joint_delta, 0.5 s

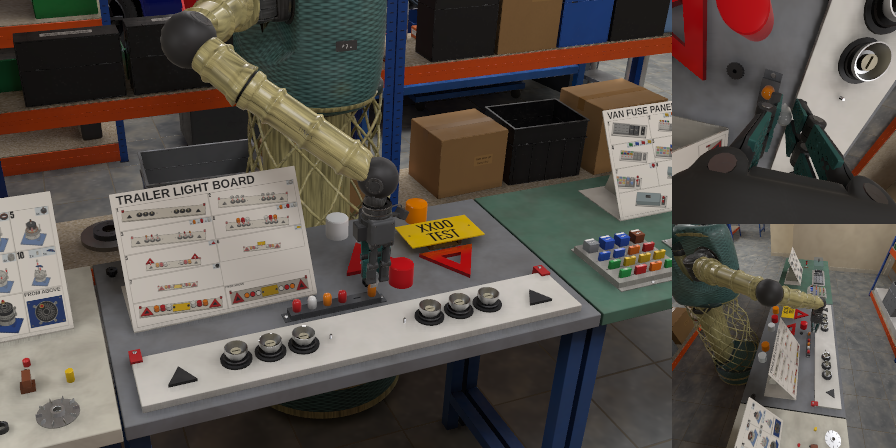R joints 98 33 54 92 -84 -58 -33, 783 -163 97, 0 0 -100, 100 -2 0, 16. Torso joints 813. Base. Camera 2149 -792 1058, -81 32 -49, 36 93 1

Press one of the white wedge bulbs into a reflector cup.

R468396540347558465447491 T501 B500500500
